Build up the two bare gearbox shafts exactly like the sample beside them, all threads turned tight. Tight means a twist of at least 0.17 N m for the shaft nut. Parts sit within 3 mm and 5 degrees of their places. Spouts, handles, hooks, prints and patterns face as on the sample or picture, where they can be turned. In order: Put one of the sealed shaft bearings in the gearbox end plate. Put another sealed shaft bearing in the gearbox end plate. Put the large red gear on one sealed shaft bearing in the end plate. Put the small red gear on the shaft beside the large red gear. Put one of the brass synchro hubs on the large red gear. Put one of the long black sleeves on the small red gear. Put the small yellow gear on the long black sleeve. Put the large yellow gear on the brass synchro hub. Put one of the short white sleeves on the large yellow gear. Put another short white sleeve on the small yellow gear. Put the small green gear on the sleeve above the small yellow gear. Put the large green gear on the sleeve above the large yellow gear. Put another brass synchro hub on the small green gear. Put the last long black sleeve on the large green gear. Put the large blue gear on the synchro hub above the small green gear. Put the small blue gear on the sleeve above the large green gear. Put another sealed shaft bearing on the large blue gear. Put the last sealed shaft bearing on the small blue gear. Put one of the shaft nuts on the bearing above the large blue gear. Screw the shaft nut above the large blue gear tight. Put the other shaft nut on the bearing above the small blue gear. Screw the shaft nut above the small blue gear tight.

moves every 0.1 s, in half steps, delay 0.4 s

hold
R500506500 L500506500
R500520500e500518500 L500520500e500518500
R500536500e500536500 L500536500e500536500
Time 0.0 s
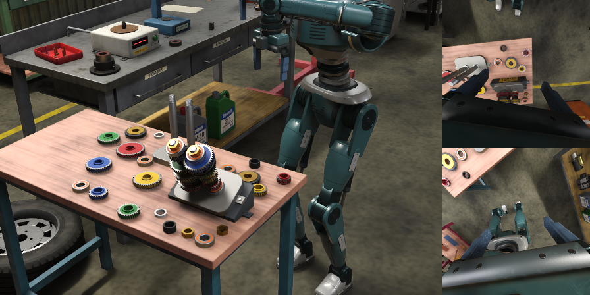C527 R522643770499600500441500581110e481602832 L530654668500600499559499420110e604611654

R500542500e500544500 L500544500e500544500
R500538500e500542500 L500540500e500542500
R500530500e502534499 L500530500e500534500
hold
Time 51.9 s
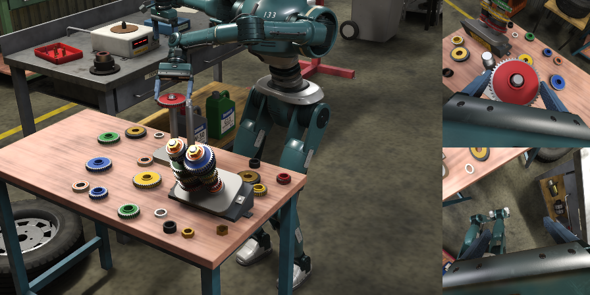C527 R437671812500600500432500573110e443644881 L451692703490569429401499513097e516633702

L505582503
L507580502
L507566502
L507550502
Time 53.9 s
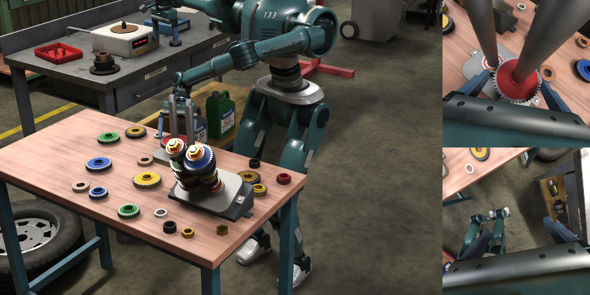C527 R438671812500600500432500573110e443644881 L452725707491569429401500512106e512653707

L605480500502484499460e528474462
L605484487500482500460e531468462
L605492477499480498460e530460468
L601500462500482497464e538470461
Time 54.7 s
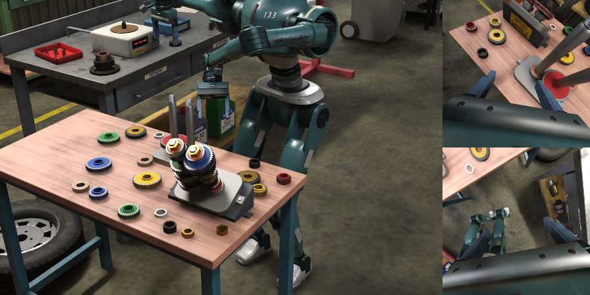C527 R437671812500600500432500573110e443644881 L490711711505569428400499493075e522636694

L571528425502488499500e575516450
L569528423500488497500
L568526425499488498500e587520455
L568526425500488500500e601532457
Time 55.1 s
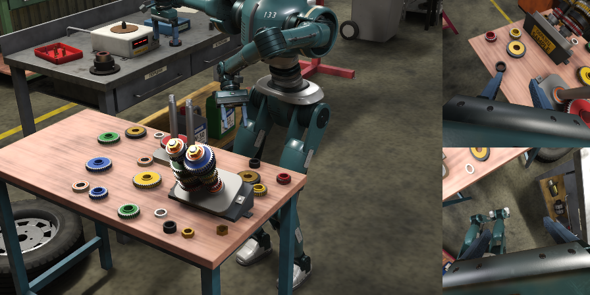C527 R438671812500600500432500573110e443644881 L506715698512569429401499483057e531636685

L569528423500486500500e609540463
L566528426500488500500e614546472
Re499500498 L563524428498488501500e605536484
L555520440498490501500e580520494
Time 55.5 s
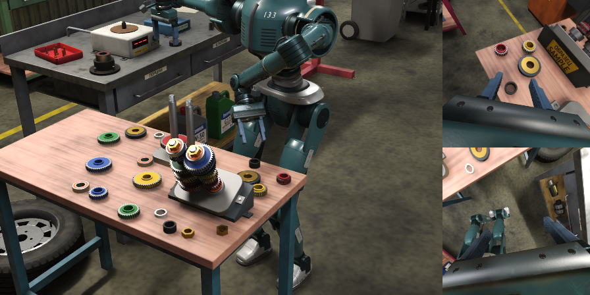C527 R437671812500600500432500573110e443644881 L523721680520570431404500473057e555641672

L540516455499494498500e556512499
L526512471499496498500e538512500
L515506480500496500500e527512501
L508502488
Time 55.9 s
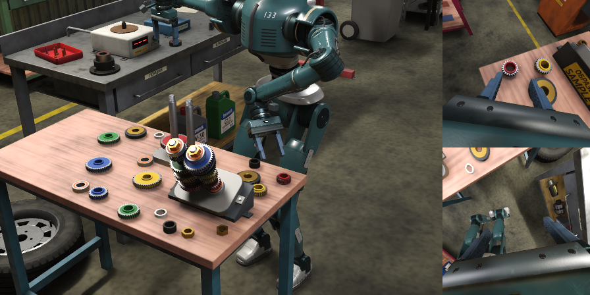C527 R438671812500600500432500573110e443644881 L535726666525570433407499465057e573648668

L503500495
L502500499
hold
hold
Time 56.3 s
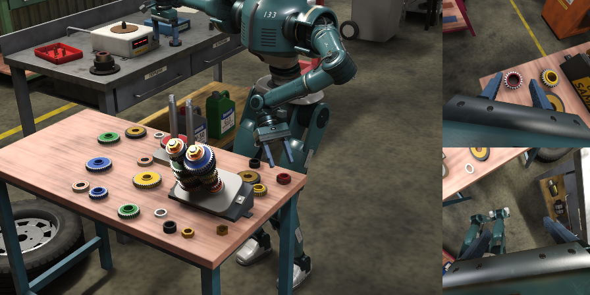C527 R438671812500600500432500573110e443644881 L541729659528570434408500462057e583651668

hold
hold
hold
L500502500
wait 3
L501512494
L504528489
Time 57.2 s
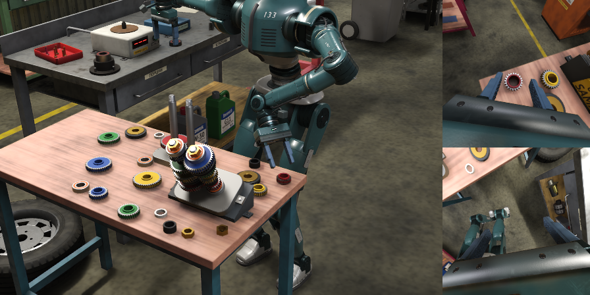C527 R438671812500600500432500573110e443644881 L541729659528570434408500462057e583651668

L507542487
L506548488498500501500e503534503
L502542493e501536504
L503530497e497520503
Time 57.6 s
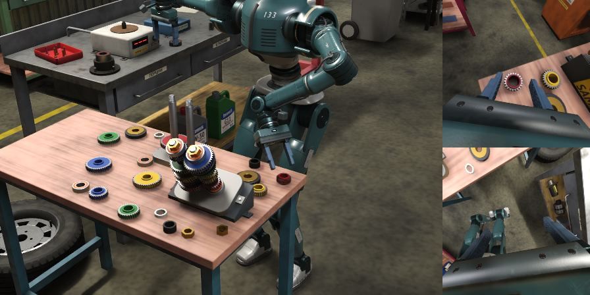C527 R438671812500600500432500573110e443644881 L541732658528570434408500462057e583652668

L500514500
hold
L500500500
L500500500500500500460
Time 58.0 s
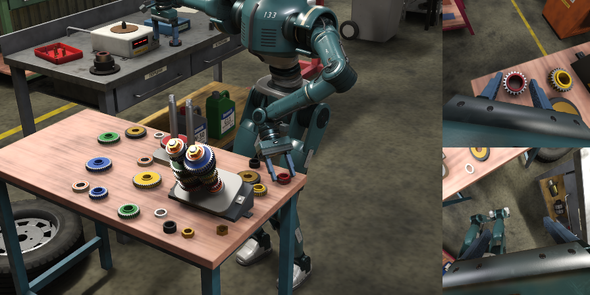C527 R438671812500600500432500573110e443644881 L542740656528569433408500461057e583658669

L500500500500500500460
L500500500500500500460
L500500500500500500460
L500500500500500500490
L500500500500500500490
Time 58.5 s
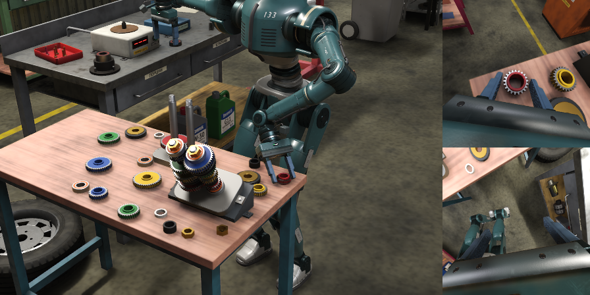C527 R438671812500600500432500573110e443644881 L542741656527569433408500462057e583658669

L500500500500500500490
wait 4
L500484500
L497466500500502500500
L486440501500510500500
L474422503500518500500
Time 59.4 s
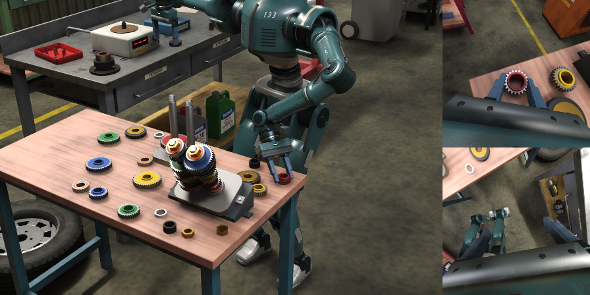C527 R438671812500600500432500573110e443644881 L542741656527569433408500462041e583658669

L460426504500528500500
L451440506500534500500
L445446506500538500500e500468497
L445448506498540501500e501468502
